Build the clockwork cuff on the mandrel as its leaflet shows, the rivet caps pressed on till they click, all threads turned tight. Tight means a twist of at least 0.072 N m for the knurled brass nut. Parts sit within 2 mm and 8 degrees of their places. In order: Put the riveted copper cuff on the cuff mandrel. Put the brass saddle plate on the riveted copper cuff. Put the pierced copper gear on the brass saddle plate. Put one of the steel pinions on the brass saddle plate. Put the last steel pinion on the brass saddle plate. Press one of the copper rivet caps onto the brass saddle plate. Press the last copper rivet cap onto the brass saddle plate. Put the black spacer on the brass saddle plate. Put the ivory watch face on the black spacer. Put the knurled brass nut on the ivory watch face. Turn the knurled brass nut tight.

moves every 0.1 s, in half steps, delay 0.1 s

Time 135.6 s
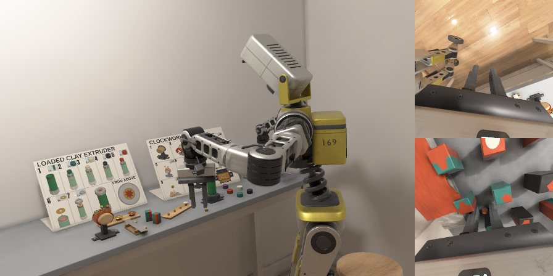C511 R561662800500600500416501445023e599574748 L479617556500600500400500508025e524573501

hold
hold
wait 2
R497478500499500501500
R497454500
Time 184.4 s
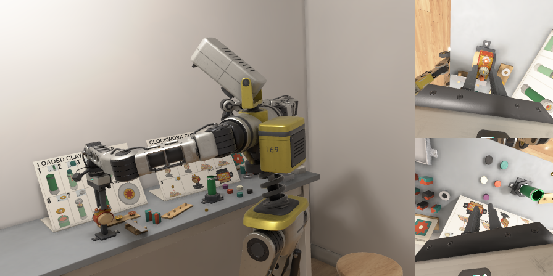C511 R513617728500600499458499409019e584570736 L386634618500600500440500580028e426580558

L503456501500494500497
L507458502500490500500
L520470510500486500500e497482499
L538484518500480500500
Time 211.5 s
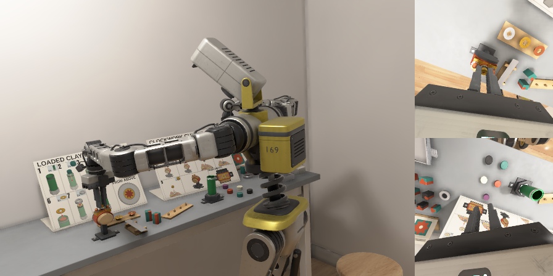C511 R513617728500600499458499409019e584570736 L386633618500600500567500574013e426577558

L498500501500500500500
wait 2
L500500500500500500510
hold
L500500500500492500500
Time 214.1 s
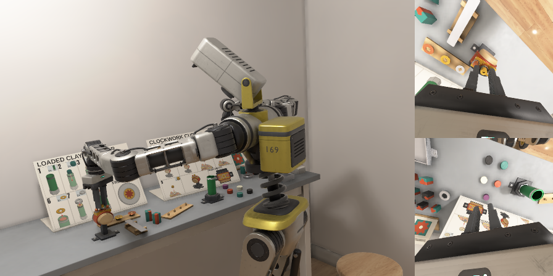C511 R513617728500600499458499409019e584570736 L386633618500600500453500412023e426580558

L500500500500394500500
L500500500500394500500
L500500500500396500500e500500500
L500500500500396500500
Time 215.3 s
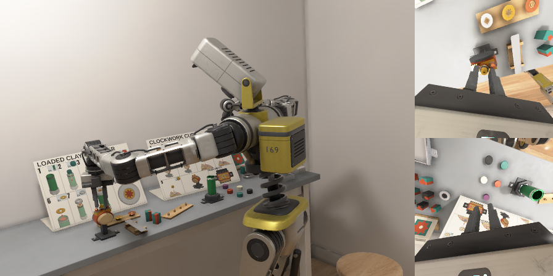C511 R513617728500600499458499409019e584570736 L386633618500600500599500510023e426582558

L500500500500500500477
hold
hold
hold
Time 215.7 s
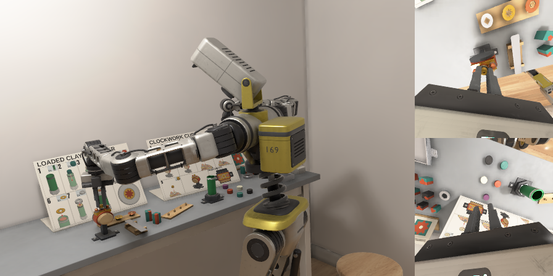C511 R513617728500600499458499409019e584570736 L386633618500600500599500510013e426582558

L500500500500508500500
L500500500500544500500
L500500500500582500500
L500500500500600500500
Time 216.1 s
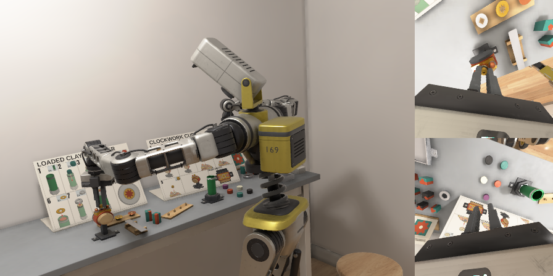C511 R513617728500600499458499409019e584570736 L386633618500600500599500487013e426582558

L500500500500604500500
L500500500500606500500e499492498
L500500500500606500500
L500500500498604501500
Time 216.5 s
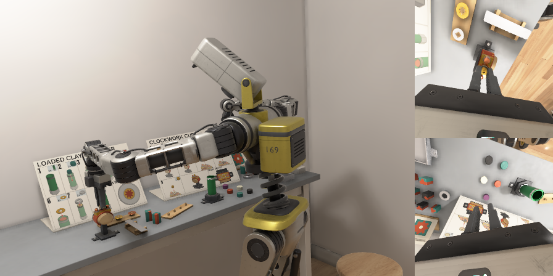C511 R513617728500600499458499409019e584570736 L386633618500600500561500420013e426581558

L500500500498604501500
L500500500500606500500e499492498
L500500500500606500500
L500500500500604500500
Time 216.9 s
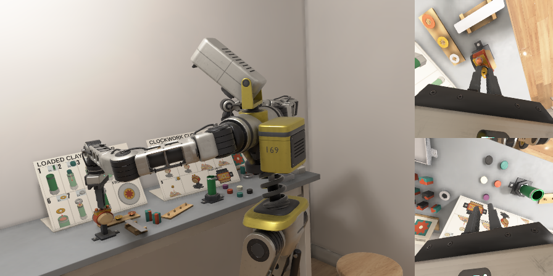C511 R513617728500600499458499409019e584571736 L386633618500600500485500401013e426580558

L500500500500604500500
L500500500500604500500
L500500500500604500500e498490501
L498500501500606500500
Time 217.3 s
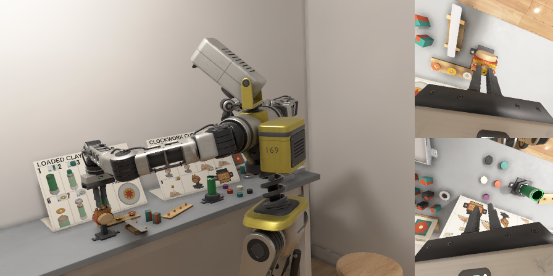C511 R513617728500600499458499409019e584571736 L386633618500600500420500441013e426580558

L498500501501606502500
L498500501501604502500
L500500500501604502500
L500500500501606502500
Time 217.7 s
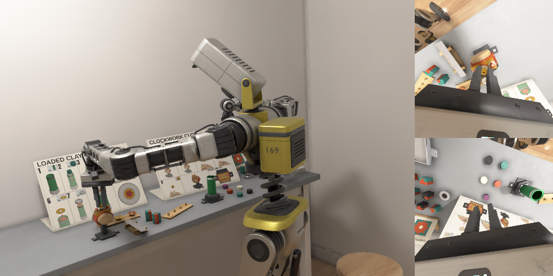C511 R513617728500600499458499409019e584571736 L386633618500600500401500515013e426579558

L498502501501606502500e499490498
L498502501498606501500
L498502501498606501500
L498502501500606500500
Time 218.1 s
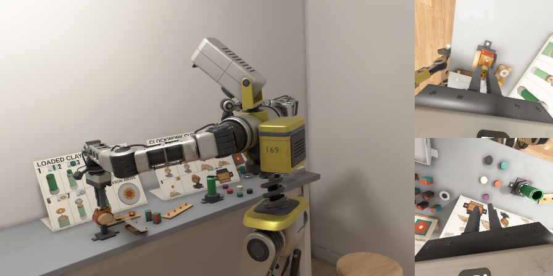C511 R513617728500600499458499409019e584570736 L386633618500600500442500581013e426578558

L498500501502606499500
L500500500500606500500
L500500500501606502500
L500500500500606500500e499490498
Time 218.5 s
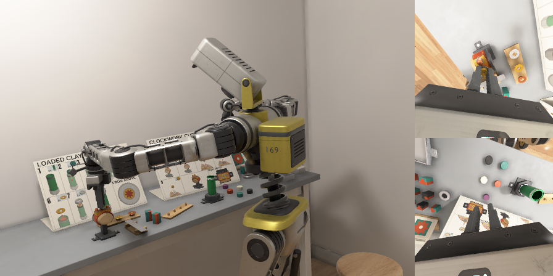C511 R513617728500600499458499409019e584571736 L386633618500600500517500598013e426578558

L500500500500598500500
L500500500500562500500
L500500500500524500500
hold
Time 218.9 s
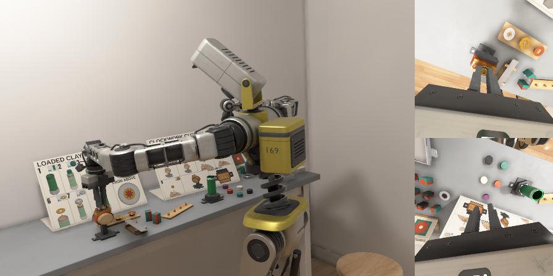C511 R513617728500600499458499409019e584571736 L386633618500600500568500574013e426577558

hold
L500500500500500500510
L500500500500500500508
hold
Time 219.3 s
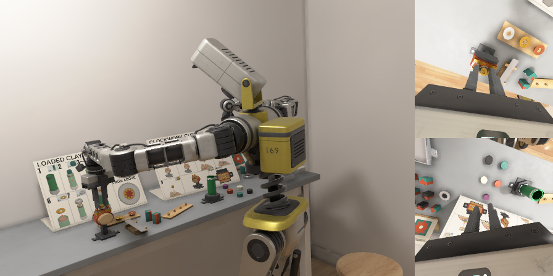C511 R513617728500600499458499409019e584571736 L386633618500600500568500573022e426577558

hold
L500498500
L500482500
L500464500
L504462499
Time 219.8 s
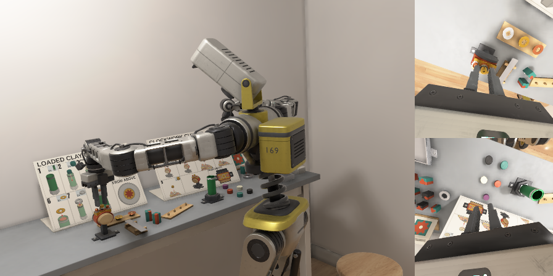C511 R513617728500600499458499409019e584571736 L386630618500600500568500573021e426576558

L509470495
L520476484
L536480470
L553480458
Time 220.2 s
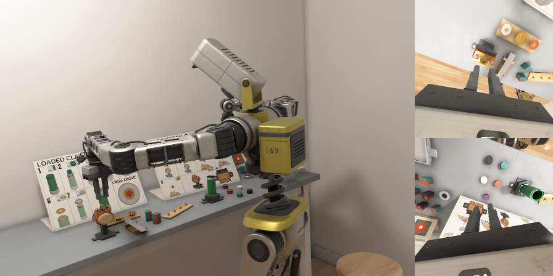C511 R513617728500600499458499409019e584571736 L389624615500600500568500573021e426574555

L566480451
L566480451
L559482456
L545488465
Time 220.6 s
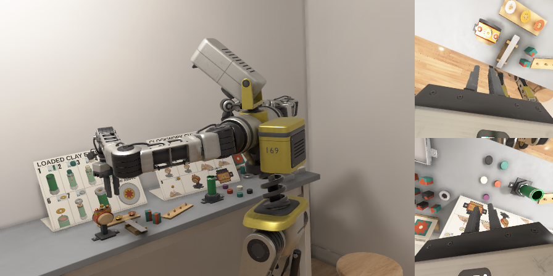C511 R513617728500600499458499409019e584571736 L402619605499600500568501573021e431573541

L532492476
L517496488
hold
L500500500
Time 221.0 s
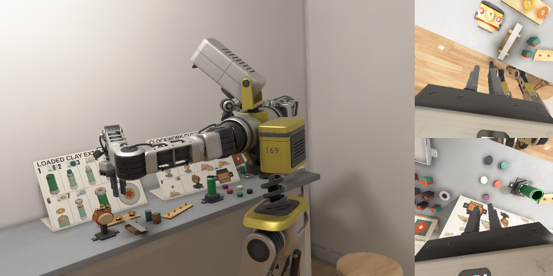C511 R513617728500600499458499409019e584571736 L408618601499600500568500573021e435572534

hold
hold
hold
hold
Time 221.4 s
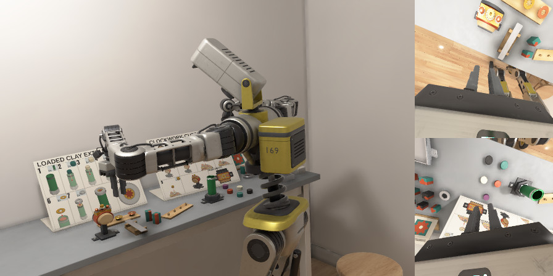C511 R513617728500600499458499409019e584571736 L408617601500600500568500573021e435572534

hold
hold
hold
hold
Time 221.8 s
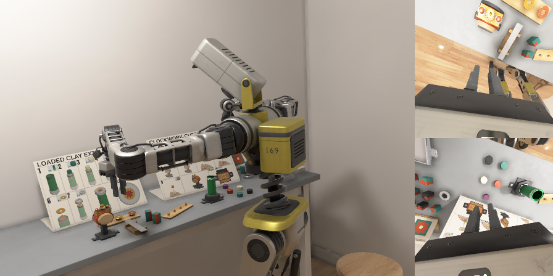C511 R513617728500600499458499409019e584571736 L408617601500600500568500573021e435572534

done
